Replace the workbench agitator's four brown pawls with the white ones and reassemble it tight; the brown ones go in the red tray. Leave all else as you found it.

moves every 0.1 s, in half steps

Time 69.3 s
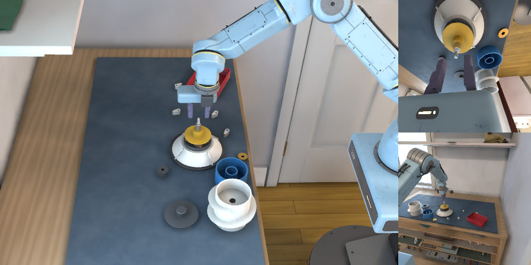C544 R514754529499600500600501506035e586668543

R500536500
R500548500
R500550500
R500544500
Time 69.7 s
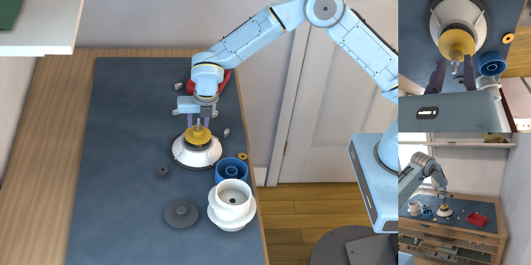C544 R514764529499600500600501506035e583671544

R500532500
R498524501
R496516499
R496510499
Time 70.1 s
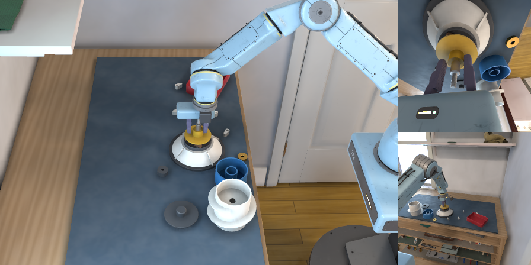C544 R513769529499600500600501506035e581674544

R498506501
hold
hold
R500500500500500500465
hold
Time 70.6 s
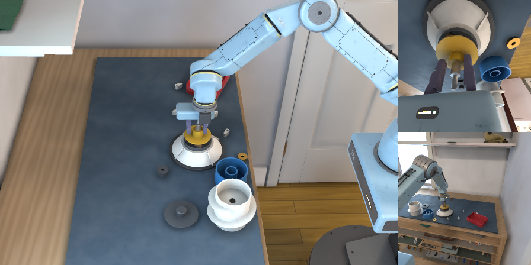C544 R513769530499600500600501506035e580675544

hold
hold
hold
hold
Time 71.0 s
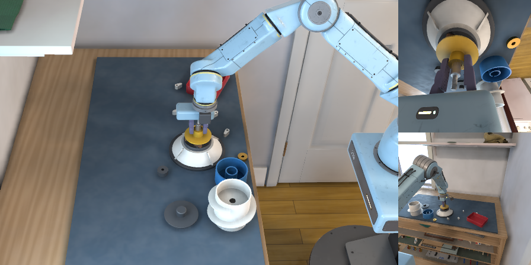C544 R513769530499600500600501506027e580675544

hold
hold
R500492500
R500480500
R500458500
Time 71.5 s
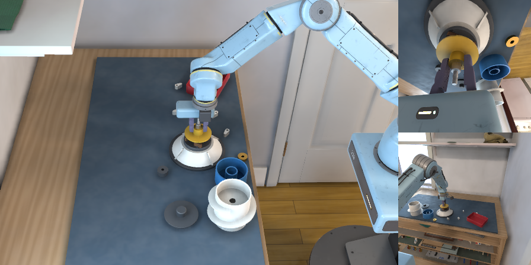C544 R513766529499600500600501506026e581674544

R500436500
R499422498
R498424494
R496444476
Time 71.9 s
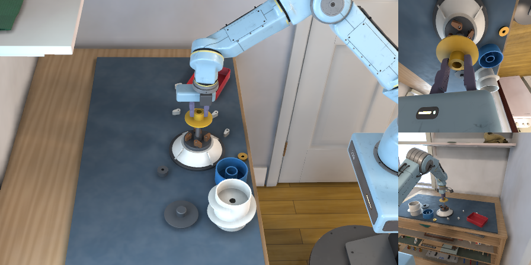C544 R513751529499600500600501506026e586667542

R496470454
R492490425e487504468
R489500406
R489514397
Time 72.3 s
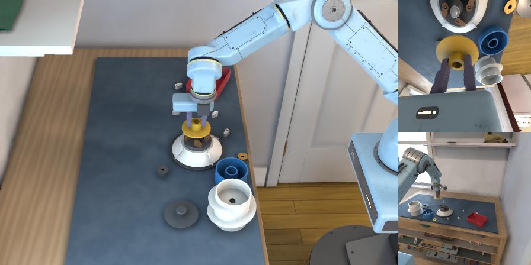C544 R511749511499600500600501506026e584667535

R489530399
R492554417
R494578433
R495594460
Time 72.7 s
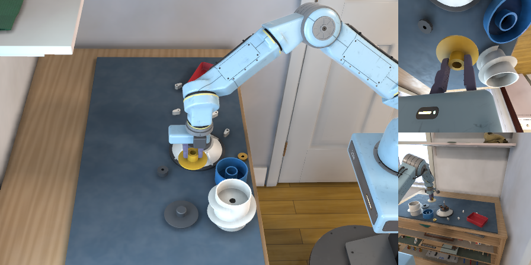C544 R509762495499600500600501506026e577674525

R497600482
R499594496
R500580500
R500558500
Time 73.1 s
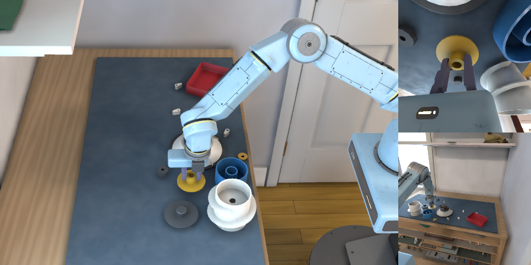C544 R509781494499600500600500506026e570684523

R500538500
R502522499
R502512499
R500504500
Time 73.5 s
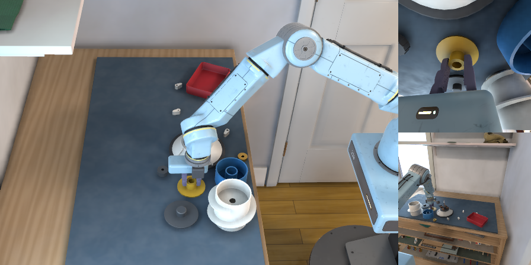C544 R509785493499600500600501506026e569687523

hold
hold
R500502500500500500510
R500502500500500500508
hold
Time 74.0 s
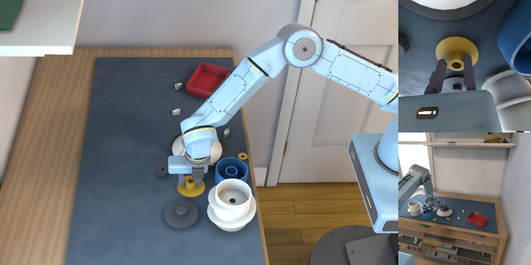C544 R509786493499600500600501506035e569687523

hold
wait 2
R502498501
R506494500
R504490499
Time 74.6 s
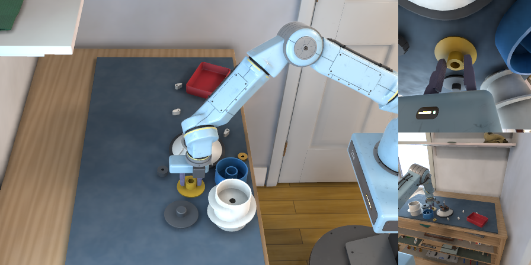C544 R510785494499600500600501506035e569687523

R500480500
R501458504500498500500
R506438513502494499500
R512434536504478501500
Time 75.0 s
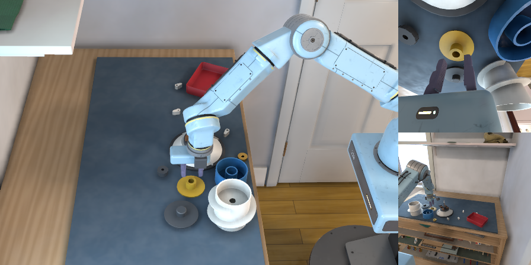C544 R510775495499600501599501510035e572681524

R519442561506464500500
R524464583509452502500e534462555
R526482595511442503500
R523496600512436505500
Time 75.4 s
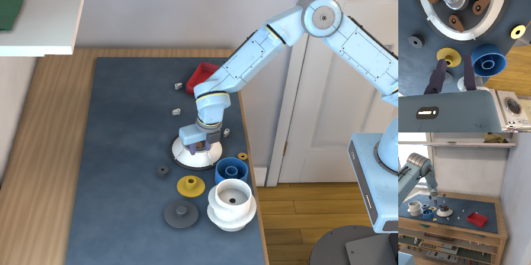C544 R515768514495600508588501547035e579673534

R518500599512436505500
R515500585510442506500
R511500570506450507500
R508502544503466505500
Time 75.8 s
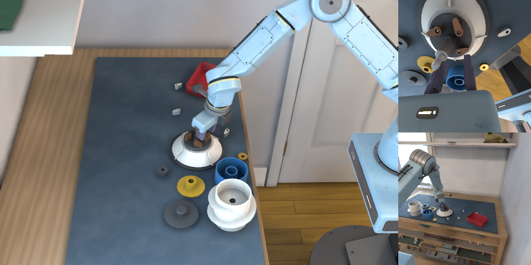C544 R519768531487599510562500578035e586669545

R504506524503482503500
hold
hold
hold
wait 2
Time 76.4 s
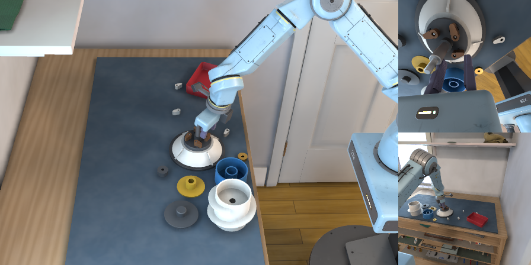C544 R519769532485598511559500581035e587669547

R501506502
R501510502
R500512500500498500500
R500512500
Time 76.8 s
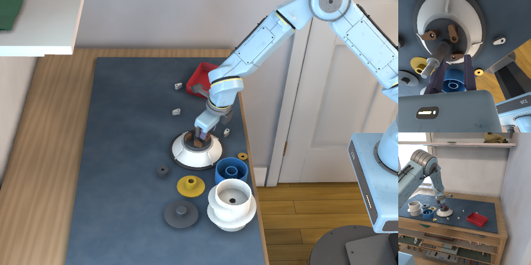C544 R519770532485598511558500581035e586669548

R500516500
R499518498
R499516496
R497512497
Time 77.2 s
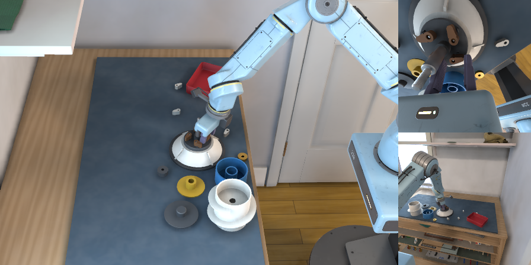C544 R519774532485598511558500582035e585671547

hold
hold
R500500500500500500465
hold
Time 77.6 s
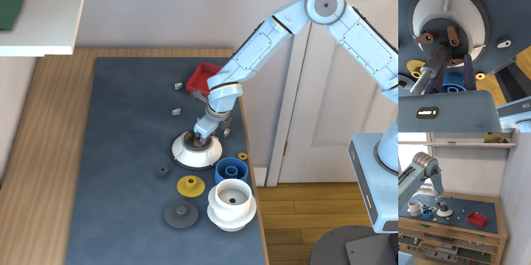C544 R518775532485598511558500582035e584672547

hold
hold
hold
hold
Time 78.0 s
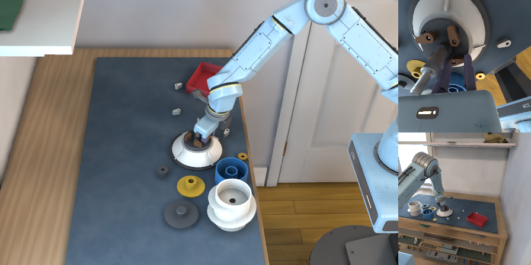C544 R518775532485598511558500582024e584672547

hold
hold
R500492500
R500482500
R500458500
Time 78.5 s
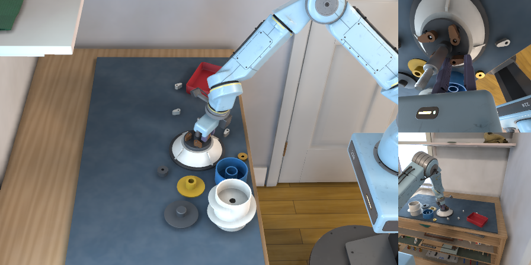C544 R518773532485598511558500582024e585671547

R500436500
R500418500
R501414502499502498500
R502434514499508498500
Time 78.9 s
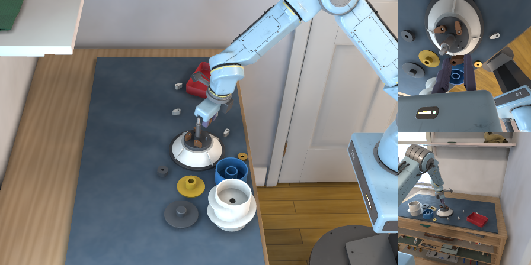C544 R519757532485598511558500581024e592663547

R502462529500518500500
R503484557500534500500
R508496585500546500500e511502526
R506500600500554500500
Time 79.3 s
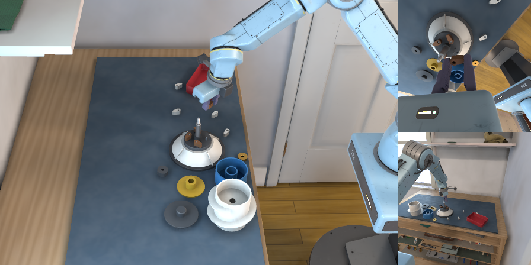C544 R520751543488598513575500566024e595661549

R504500607500560500500
R502504605500562500500
R502510607502560499500
R498524602502556499500
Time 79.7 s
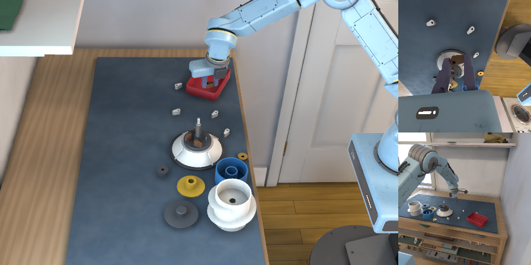C544 R520752567495598517597500526024e595665555

R496542594500554500500
R495562590500550500500
R495572582502544499500
R495576574502540501500
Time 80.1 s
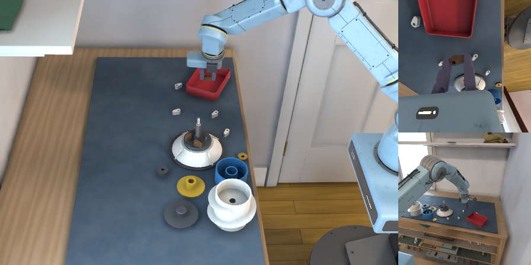C544 R520764586502598517599500488024e589676562

R494578570501538502500
R495574557500530500500
R496570540500520500500
R497554519501510502500
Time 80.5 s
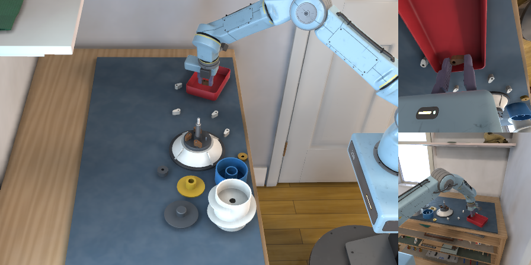C544 R519780599506598516594500466024e583690568

R500536508501504502500
R501520502
R500514500e500510506
Re500506506
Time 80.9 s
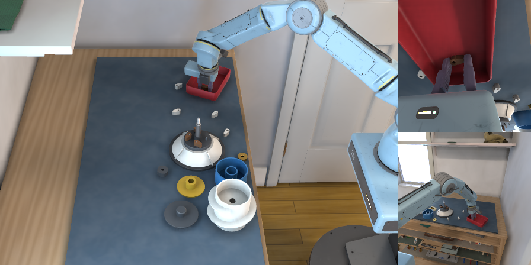C544 R519786600506598517593501464024e582693570

hold
hold
hold
R500500500500500500510
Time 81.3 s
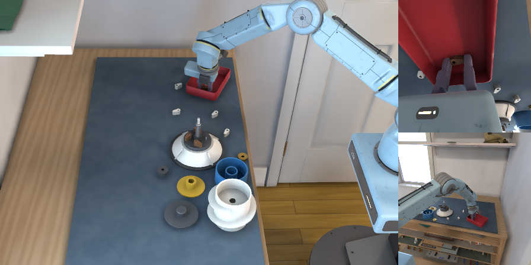C544 R519786600506598516593501464024e582694570

R500500500500500500508
hold
hold
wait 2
R502500499
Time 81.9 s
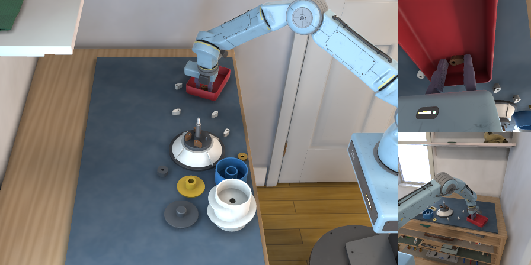C544 R519786600506598516593501464032e582694570

R504496499
R504488499
R502480499500502500500
R496464501498504501500
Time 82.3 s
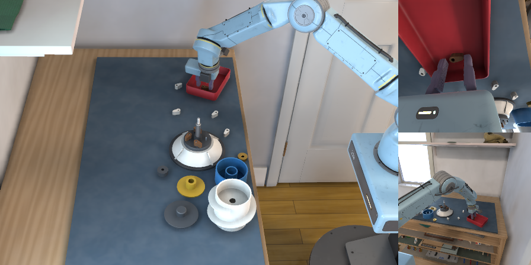C544 R519783599506598516593501463032e583692570

R488450501494508502488
R471458502489520505500
R453476502482532509500
R438494502475542515500
